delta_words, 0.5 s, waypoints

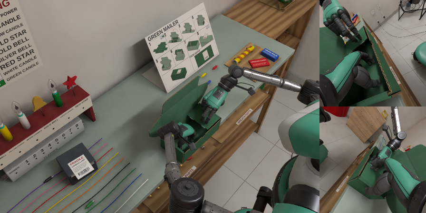R 214 1054 834, -21 98 -3, -62 -16 -77, 62, tips 15 8 125, 24 86 126, 6 85 125, -10 41 65, -21 39 60. L 107 1124 737, -1 100 1, -66 0 -75, 56, tips 15 -11 125, 24 -82 125, 7 -83 125, -10 -40 66, -21 -39 60. Base. Camera 1142, 0 76 64, 100 0 0

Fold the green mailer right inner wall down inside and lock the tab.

R left 3 down 3 away 2 tipaway 0 close 26t501513499i499492500m500493499r500500497l501500497 L left 1 down 16 near 2 tipnear 1 close 2t499496499i499498500m501499501r500500499l500500500 B500500500
